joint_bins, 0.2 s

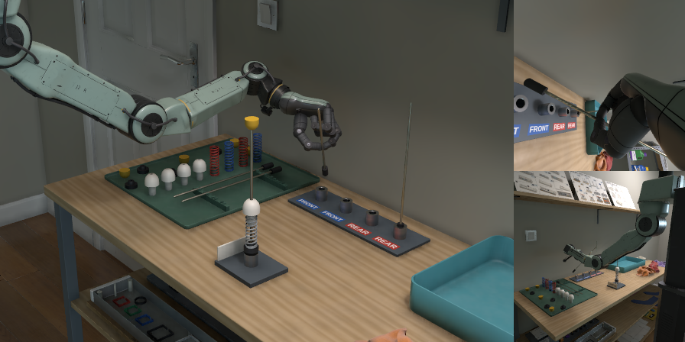R joints -9 47 56 -61 -78 25, 823 -95 177, -12 -69 -71, 87 -42 25, 0, tips 22 46 128, 25 62 130, 8 54 76, -13 52 67. Torso joints 644. Base. Camera -289 -1628 947, 47 79 -40, 86 -51 1

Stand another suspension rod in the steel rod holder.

132 125 128 119 147 107 0 128 128 128 128 128 128 128 128 128 128 128 128 128 128 128 128
